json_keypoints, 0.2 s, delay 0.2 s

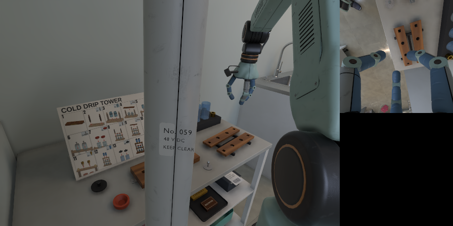R 532 -9 309, 4 1 -100, 100 1 4, 45, tips 0 -31 147, 26 15 147, -26 15 147. Base. Camera -215 192 568, 90 11 -42, 13 -99 3
{"arm": {"points": [526.5, -10.7, 429.2, 499.1, -9.3, 307.9, 564.5, -8.6, 310.8], "thumb": [0.0, -31.1, 146.9], "index": [26.4, 15.4, 146.8], "middle": [-26.4, 15.3, 146.8]}, "base": [0.0, 0.0, 0.000]}

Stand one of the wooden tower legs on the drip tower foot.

{"arm": {"points": [562.9, -9.8, 422.0, 538.5, 0.2, 300.3, 601.8, -18.8, 304.1], "thumb": [0.0, -31.4, 147.0], "index": [26.7, 15.7, 146.9], "middle": [-26.7, 15.7, 146.9]}, "base": [-0.3, 0.0, 0.000]}
